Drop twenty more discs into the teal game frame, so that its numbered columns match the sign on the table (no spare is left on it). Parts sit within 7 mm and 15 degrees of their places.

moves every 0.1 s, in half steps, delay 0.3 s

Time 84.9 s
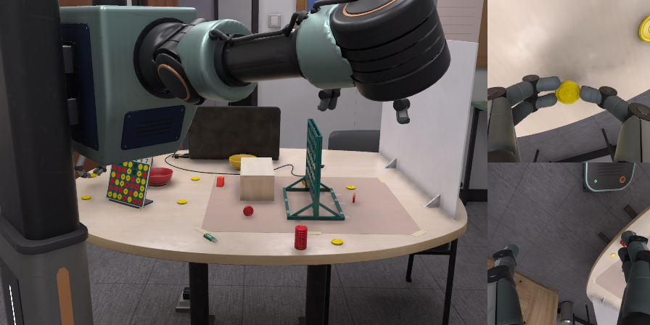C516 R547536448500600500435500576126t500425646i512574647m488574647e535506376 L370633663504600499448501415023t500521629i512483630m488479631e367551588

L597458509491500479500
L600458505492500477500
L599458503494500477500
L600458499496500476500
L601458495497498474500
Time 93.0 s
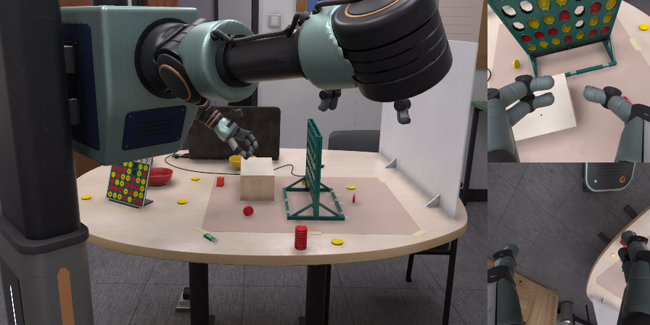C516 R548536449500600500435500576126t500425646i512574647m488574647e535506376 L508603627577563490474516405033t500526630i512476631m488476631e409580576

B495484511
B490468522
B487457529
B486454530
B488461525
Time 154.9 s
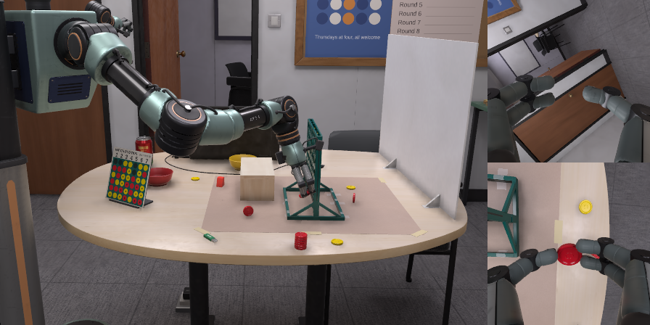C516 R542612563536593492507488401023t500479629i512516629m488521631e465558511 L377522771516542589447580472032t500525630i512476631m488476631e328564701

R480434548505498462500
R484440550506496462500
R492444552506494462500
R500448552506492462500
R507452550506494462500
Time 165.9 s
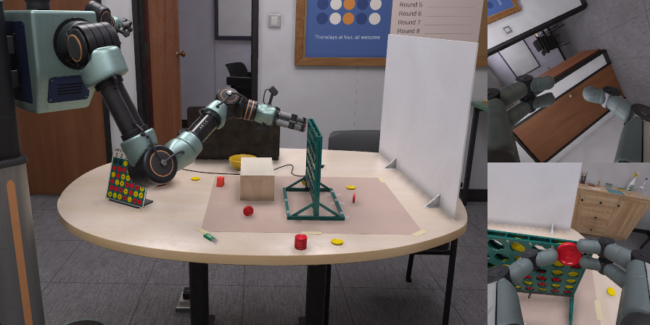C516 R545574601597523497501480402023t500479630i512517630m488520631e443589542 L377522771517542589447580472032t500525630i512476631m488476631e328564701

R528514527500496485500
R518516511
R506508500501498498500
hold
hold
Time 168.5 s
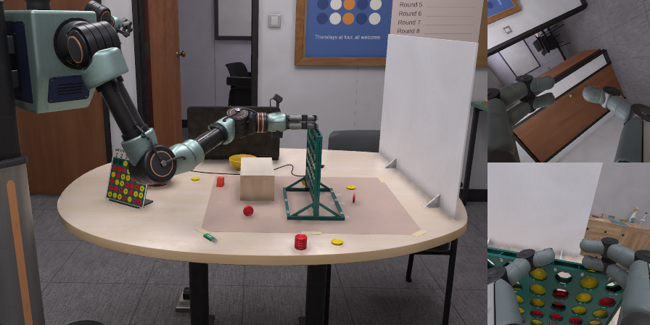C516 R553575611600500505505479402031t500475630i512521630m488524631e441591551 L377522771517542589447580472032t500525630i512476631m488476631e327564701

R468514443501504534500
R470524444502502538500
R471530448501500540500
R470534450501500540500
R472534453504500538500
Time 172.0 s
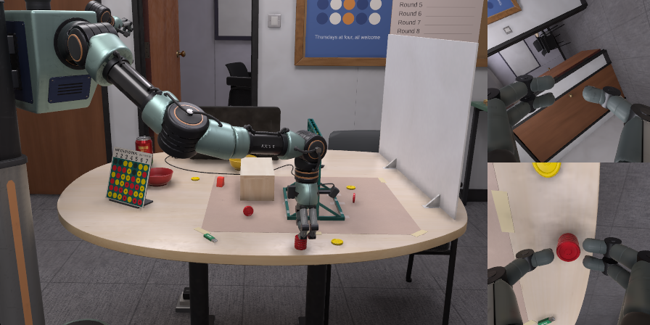C516 R538635542499600500510500400032t500474629i512523631m488524630e466560515 L377522771517542589447580472032t500525630i512476631m488476631e328564701

hold
hold
Rt500505500i500496500m500496500
Ri500495500m500495500
Rt500505500i500495500
Rt500499500i500500499m500500501
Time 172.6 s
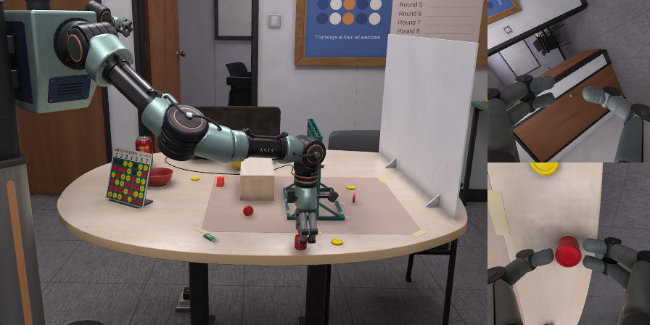C516 R538637542500600499510499400032t500474629i512523631m488524630e465562516 L377522770517542589447580473032t500525630i512476631m488476631e327564701

Rt500500499i500500499m500499499
Rt500501498i500499499m500498498
R499496498t500502499
R501486498501500498500t500503500i500498500m500497500
R502472501t500503500i500498500m500497500
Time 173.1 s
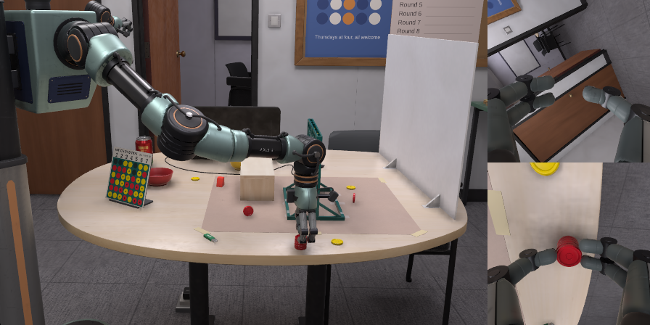C516 R538637542500600499510499400026t500478629i512520630m488521631e465562516 L377522770517542589447580472032t500525630i512476631m488476631e327564701

R503452505500502494500t500504499i500498500m500496499
R506438516497504487500t500504498i500497499m500494498
R506432539496506476500t500505498i500497499
R501432563497506468500m500493497
R494440579498502464500t500504498i500498500m500494498
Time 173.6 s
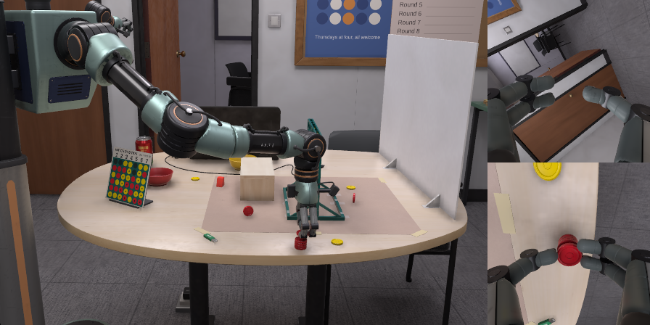C516 R539632543502600499509499400023t500479629i512517630m488521631e465559513 L377522770517542589447580472032t500525630i512476631m488476631e327564701

R490452587500498463500i500499500
R490454589499496460500
R491452583496496462500
R495450576496494462500
R499446570496494462500
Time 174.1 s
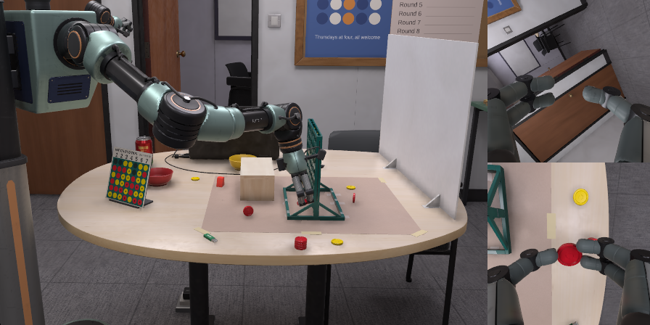C516 R540617559529596496506494400023t500479630i512516630m488521631e465554507 L377522770516542589447580472032t500525630i512476631m488476631e328564701

R498446568496496462500i500498499m500494497
R497444570496498462500t500505498m500493497
R495448571499496460500
R493450575499494460500
R492454573497492460500
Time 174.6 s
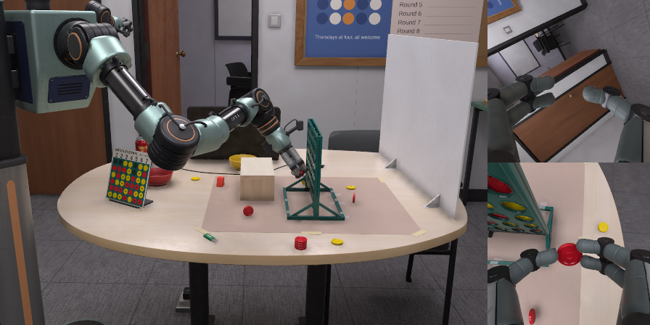C516 R540603580561579495507489401023t500479630i512516630m488521631e459570518 L377522770516542589447580472032t500525630i512476631m488476631e328564701

R491454570495494459500
R494454565495494459500
R499452564492496460500
R506452560492498460500
R514450562495500459500
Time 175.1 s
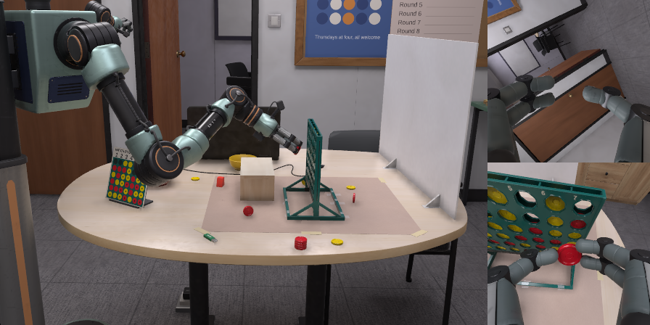C516 R539590599584554497507484402022t500479630i512516630m488521631e446588541 L377522771516542589447580472032t500525630i512476631m488476631e328564701

R527450566497502460500
R539448569499502460500
R546458567502498465500
R547478555503496474500
R540498534503496482500
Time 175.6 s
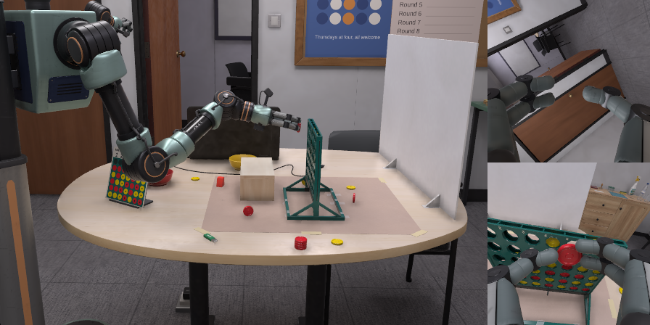C516 R543577616598521496501477403022t500479630i512515629m488521631e435593564 L377522771517542589447580472032t500525630i512476631m488476631e328564701

R531510515503498490500
R516510502501498496500
Rt500503498i500501500m500494497
hold
hold
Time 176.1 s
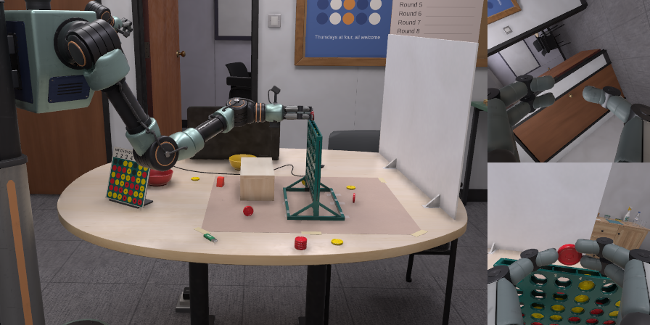C516 R554572629600500498498479402022t500479630i512515629m488521631e440588575 L377522771517542589447580472032t500525630i512476631m488476631e327564701

R499502498501504511500t500502499m500495498
R499508498501506519500
R499508498500506515500
R499510498
R499508498499500502500
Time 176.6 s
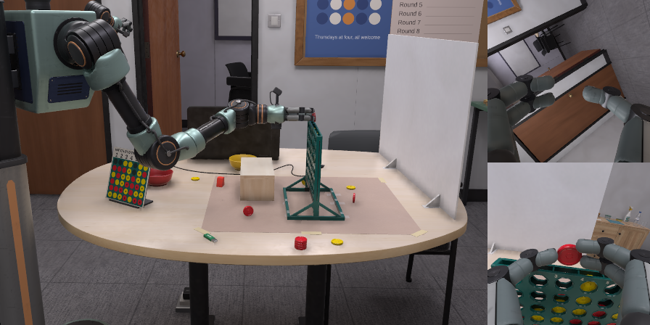C516 R554573629600502497498479402023t500479630i512516629m488521631e441588575 L377522771517542589447580472032t500525630i512476631m488476631e327564701

R499506498
hold
hold
hold
Rt500501499m500498499
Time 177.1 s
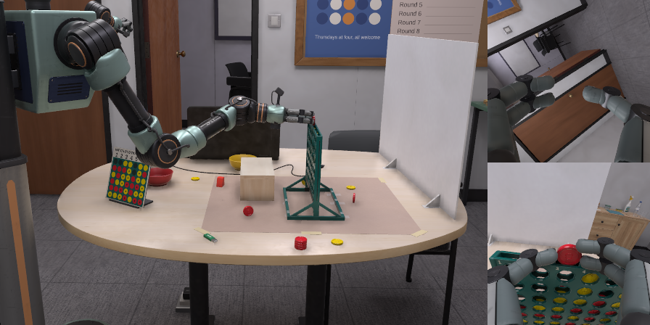C516 R554576629599509495497478402023t500479630i512516629m488521631e441587577 L377522771517542589447580472032t500525630i512476631m488476631e327564701

R501496498t500501500m500499500
Rt500498500i500502500m500502500
R499494498t500497500i500503500m500503500
R490488497t500496500i500505500m500504500
R481482495499502502500i500506501m500502500
R465482486497502510500
R454486472497504518500
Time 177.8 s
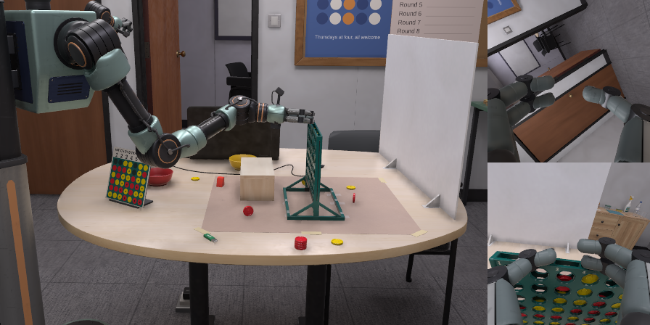C516 R554575629599509495497478402027t500476630i512518629m488522631e441587577 L377522771517542589447580472032t500525630i512476631m488476631e327564701

R455506454499504527500
R462526437500504535500
R473542428504502538500
R480548424508504538500
R485548421513504537500
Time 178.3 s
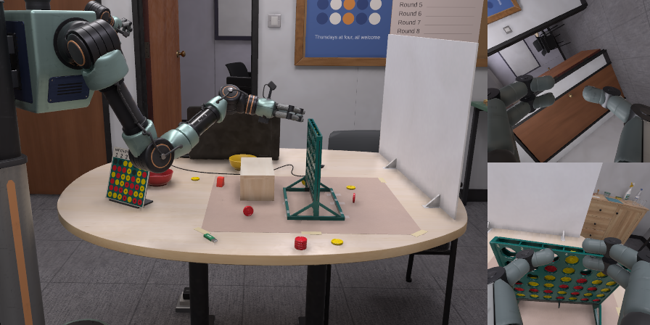C516 R544574622597524492498477403032t500474630i512523630m488524631e437590574 L377522771517542589447580472032t500525630i512476631m488476631e327564701

R486544417514506537500
R488544411512506539500t500501500
R489546407508504540500
R493548407503500540500
R494546411501498540500
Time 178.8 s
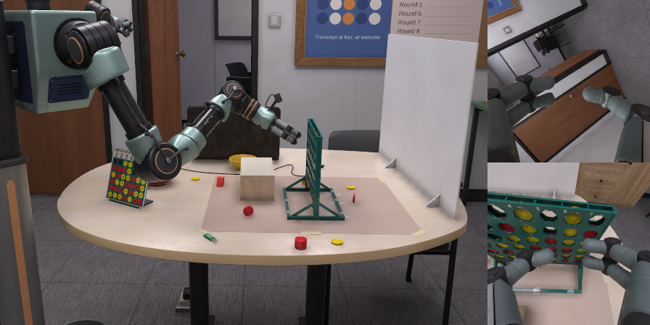C516 R539588602583556494502486401032t500474630i512523630m488524631e444590552 L377522771517542589447580472032t500525630i512476631m488476631e327564701

R498544412499498541500
R501542415499496541500
R507536417501498542500
R512532414501502542500
R515528411501506542500
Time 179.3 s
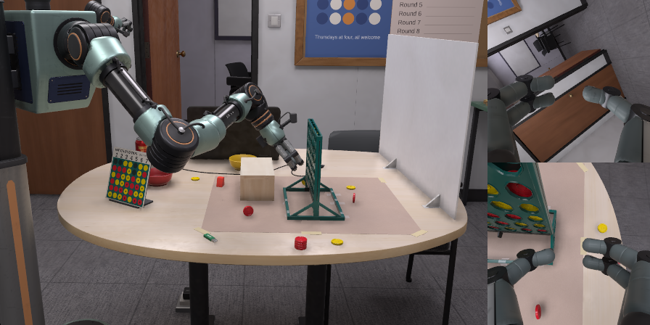C516 R537601578559581494506489401031t500475630i512523630m488524631e459569518 L377522770517542589447580473032t500525630i512476631m488476631e327564701

R515528411501506540500
R512530412503504540500
R504538418506502539500
R494548432507500535500
R486556453507498527500
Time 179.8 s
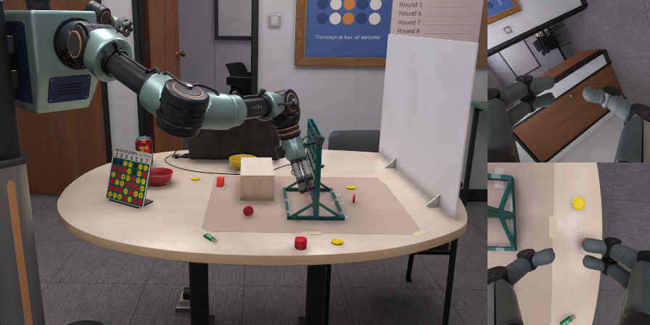C516 R540610555526596494507492401031t500475630i512523630m488524631e467547505 L377522771517542589447580473032t500525630i512476631m488476631e327564701

R486552475505496518500
R488540490502498509500
R492520498499498504500
hold
R496498499500500500500
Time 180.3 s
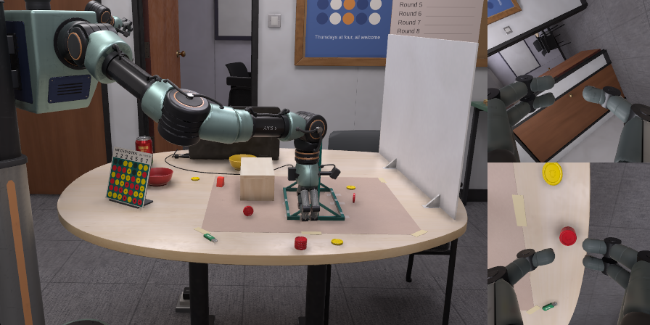C516 R539623542500600500510500400031t500475630i512523630m488524631e467551509 L377522770517542589447580473032t500525630i512476631m488476631e327564701

hold
hold
R498524499501500498500
R498550499
R498558501501500498500
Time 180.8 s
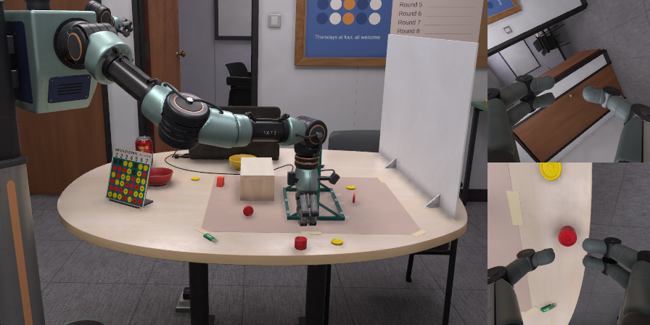C516 R538625542499600500510500400031t500475630i512523630m488524631e467554510 L377522770517542589447580473032t500525630i512476631m488476631e327564701

R499546502
R498530499
R498518499
R498508499
hold
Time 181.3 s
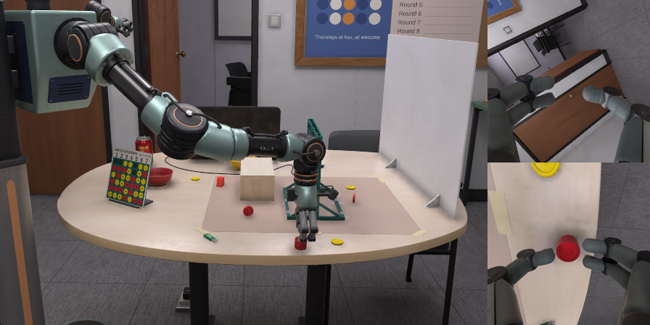C516 R538637542500600500510500400031t500475630i512523630m488524631e465561515 L377522771517542589447580472032t500525630i512476631m488476631e327564701

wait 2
Rt500505500i500495501m500494500
R496496499
Ri500495500
Rt500499499i500500499m500499499
Rt500501498i500500499m500497498
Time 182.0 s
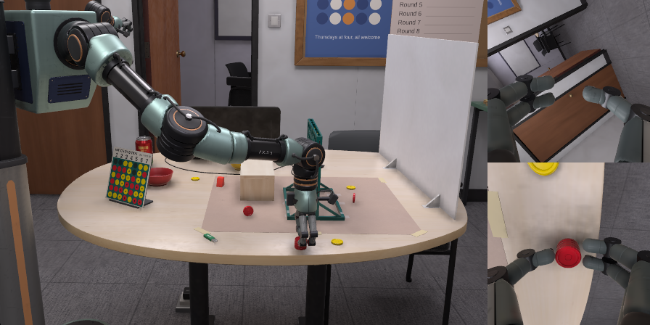C516 R538639542501600500510500400029t500476630i512522631m488523631e465563516 L377522770517542589447580473032t500525630i512476631m488476631e327564701

Rt500504497i500498498m500496497
R498490499t500504498i500498499
R500480500501502498500t500505498i500497499m500495498
R504462501499502496500
R504444507496502491500m500494498
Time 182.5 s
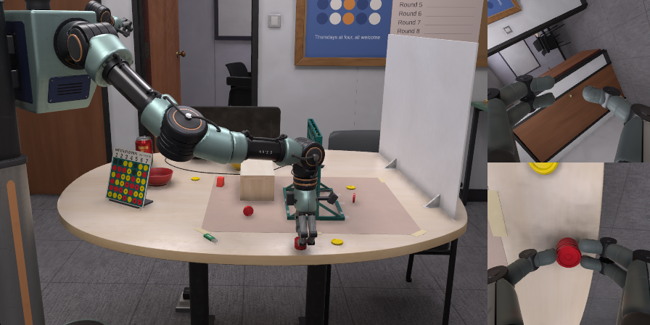C516 R538639542501600500510500400025t500478629i512519630m488521631e465562516 L377522770517542589447580472032t500525630i512476631m488476631e327564701

R506432524494504484500t500505498i500498500
R503428549493504473500
R498434566491502464500
R491446576494500461500
R489454582496498462500
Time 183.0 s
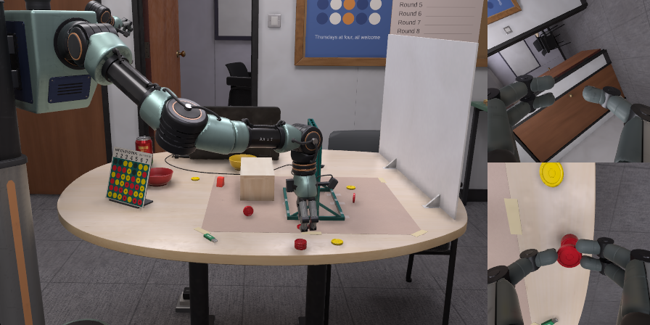C516 R540628545507600497508497400023t500479629i512516629m488521630e465556510 L377522770517542589447580473032t500525630i512476631m488476631e327564701

R486458585496494462500
R486456585497494460500
R487452582499496460500
R488448580499496460500
R489446582499498460500
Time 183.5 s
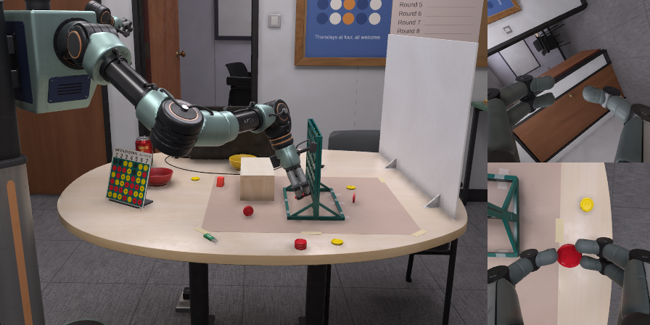C516 R539614565540591492506489401022t500479629i512515629m488520630e462559510 L377522770516542589447580472032t500525630i512476631m488476631e328564701

R489446584499498460500
R488446586501498459500
R489448582501496461500
R491448583499494460500t500506498i500498499m500494499
R496446580497494460500
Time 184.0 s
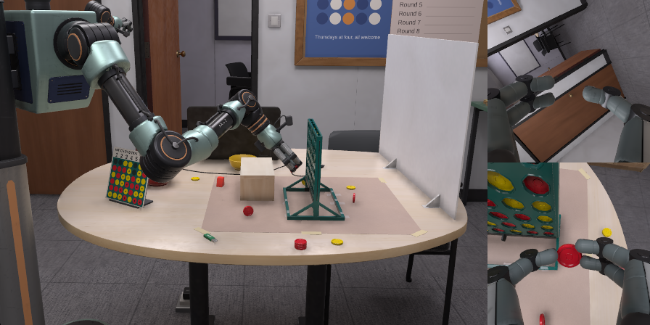C516 R537601587570571493504486401022t500479629i512515629m488520630e452580528 L377522770516542589447580472032t500525630i512476631m488476631e328564701

R501446577495496459500
R509446577495498459500
R519444580493498459500
R531442581495498459500
R543444583496498462500
